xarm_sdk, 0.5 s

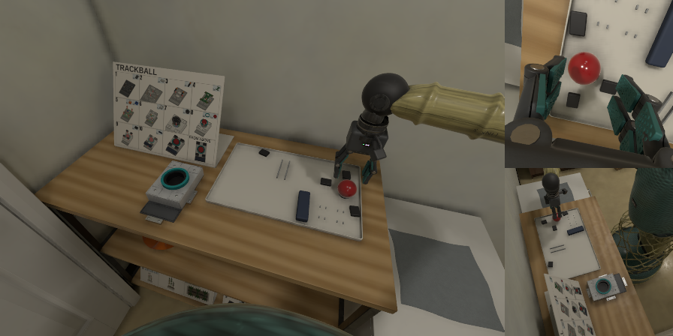R 648 -113 905, 1 0 -100, 1 100 0, 65. Base. Camera 128 22 1370, 68 21 -70, 29 -96 0
arm.set_servo_cartesian([647.9, -112.9, 904.8, 180.0, 0.4, 179.5])
arm.set_gripper_position(491)
base.move(0.0, 0.0, 0.0)

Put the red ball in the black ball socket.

arm.set_servo_cartesian([649.6, -120.8, 892.8, 180.4, 0.4, 179.5])
base.move(0.2, 0.0, 0.0)
